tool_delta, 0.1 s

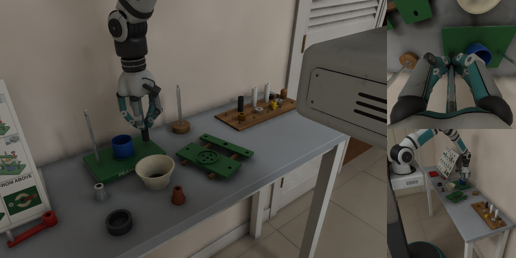R -154 343 654, 0 100 0, -95 0 30, 13, tips 0 -17 146, 16 -6 146, 8 11 146, -8 10 147, -13 -4 146. Base. Camera 1288, -2 49 87, 100 4 0

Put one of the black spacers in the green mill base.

R500499503500500500487t500508496i489504494m494490493r506489493l511504494 B500500500
